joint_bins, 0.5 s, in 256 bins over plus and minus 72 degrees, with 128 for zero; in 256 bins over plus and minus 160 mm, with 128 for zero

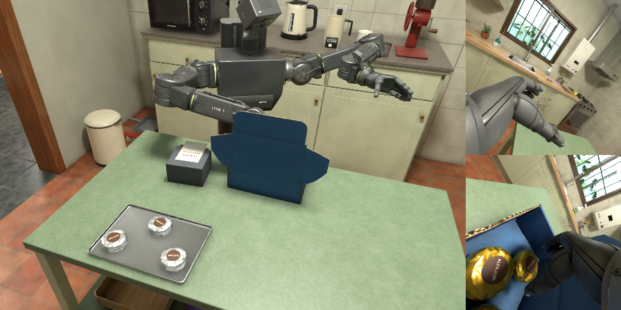R joints 104 25 -105 93 80 -39 2, 591 22 55, 36 -6 -93, 36 93 8, 74, tips 12 -4 105, 18 83 105, 3 83 105, -10 83 102, -24 83 89. L joints 8 108 8 138 -151 73 -11, 497 368 274, 96 -18 -21, -21 -97 -10, 81, tips 13 10 103, 18 -89 104, 3 -89 105, -11 -90 102, -24 -88 86. Torso joints 571. Base. Camera 1372 -254 697, -81 12 -57, 14 99 2

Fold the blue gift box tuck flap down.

139 131 135 135 112 130 159 234 128 128 128 128 128 128 128 128 128 128 128 128 128 128 128 128 128 128 128 128 128 128 255 128 128 128 128 128 128 128 128 128 128 128 128 128 128 128 128 128 128 128
